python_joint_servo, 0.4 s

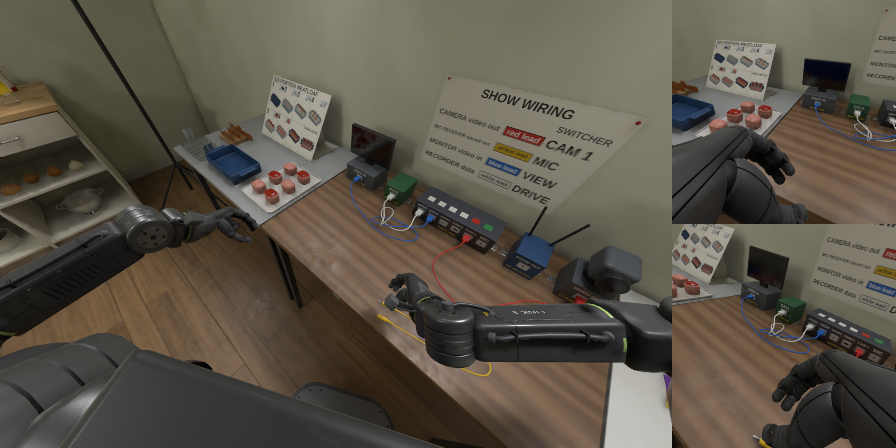R joints 72 43 -110 141 12 -81 132, 371 -53 133, 11 42 -90, 97 -24 0, 20, tips 13 23 104, 20 56 105, 6 56 106, -8 34 55, -18 32 50. L joints -47 67 37 130 75 -39 51, 405 311 206, 14 -64 -75, -97 -25 4, 27, tips 12 -19 105, 20 -59 105, 5 -59 105, -8 -34 55, -18 -33 50. Torso joints 770. Base. Camera 122 22 638, 64 16 -76, 25 -97 0
right.servo_j([1.256, 0.759, -1.915, 2.460, 0.204, -1.410, 2.310])
right.gripper.move(0.020)
right.move_thumb(0.013, 0.023, 0.104)
right.move_index(0.020, 0.056, 0.105)
right.move_middle(0.006, 0.056, 0.106)
right.move_ring(-0.008, 0.034, 0.055)
right.move_little(-0.018, 0.032, 0.050)
left.servo_j([-0.825, 1.166, 0.646, 2.262, 1.303, -0.685, 0.893])
left.gripper.move(0.027)
left.move_thumb(0.012, -0.019, 0.105)
left.move_index(0.020, -0.059, 0.105)
left.move_middle(0.005, -0.059, 0.105)
left.move_ring(-0.008, -0.034, 0.055)
left.move_little(-0.018, -0.033, 0.050)
torso.move(0.770)
base.move(0.000, 0.000, 0.000)

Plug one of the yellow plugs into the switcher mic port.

right.servo_j([1.258, 0.760, -1.914, 2.455, 0.208, -1.404, 2.308])
right.gripper.move(0.021)
left.servo_j([-0.821, 1.174, 0.639, 2.257, 1.301, -0.682, 0.899])
left.move_thumb(0.012, -0.019, 0.104)
left.move_middle(0.005, -0.060, 0.105)
left.move_ring(-0.008, -0.034, 0.054)
base.move(-0.026, 0.003, 0.000)
